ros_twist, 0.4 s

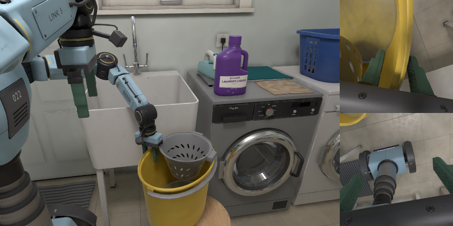R 336 -162 1077, 0 0 -100, 0 -100 0, 110. L 481 153 670, 5 -5 -100, -78 62 -7, 36. Camera 447 -649 1264, 13 89 -43, 99 -15 -1

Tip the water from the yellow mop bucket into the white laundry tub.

right_twist: {linear: {x: 0.000, y: 0.000, z: 0.000}, angular: {x: 0.00, y: 0.00, z: 0.00}}
right_gripper: {position: 0.110}
left_twist: {linear: {x: 0.002, y: 0.000, z: -0.011}, angular: {x: 0.00, y: 0.00, z: 0.00}}
left_gripper: {position: 0.036}
